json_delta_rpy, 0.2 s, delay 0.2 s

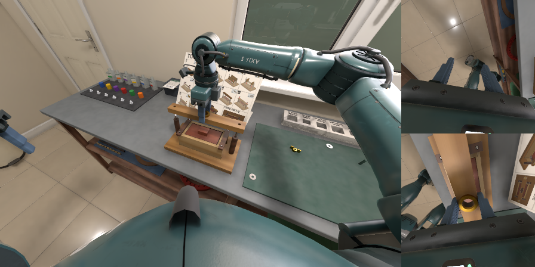R 486 -51 176, -1 0 -100, 88 -48 -1, 39. L 328 429 218, -1 -1 -100, 42 -91 0, 60. Base. Camera 110 -6 478, 69 -6 -72, -8 -100 0

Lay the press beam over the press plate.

{"right": {"position": {"x": -0.9, "y": 0.1, "z": 0.0}, "grip": 0.00}}
